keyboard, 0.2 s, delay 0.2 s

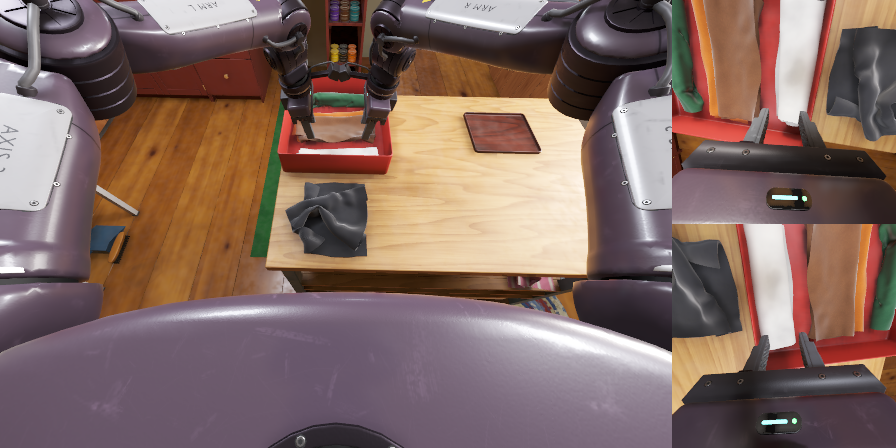R 84 461 531, -14 98 14, 0 -14 99, 42. L -65 460 532, 14 98 14, 0 14 -99, 42. Base. Head 0 63. Camera 603, 1 89 46, 100 -1 0

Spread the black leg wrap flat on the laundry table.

R> d5 r3 s23 L> d1 r3 s22 e5 j1
